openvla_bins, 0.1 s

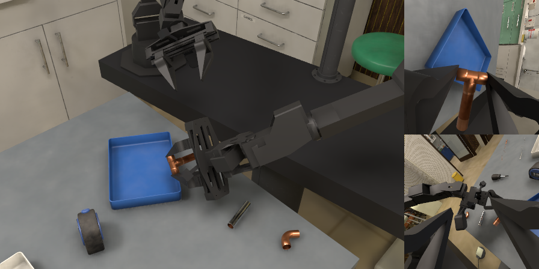R -26 -102 752, 17 89 -43, -91 31 28, 54. L -55 60 788, -69 17 71, -28 -96 -5, 38. Camera 663, 0 -75 -66

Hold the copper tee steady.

126 131 129 131 143 129 208 127 125 128 136 122 124 107
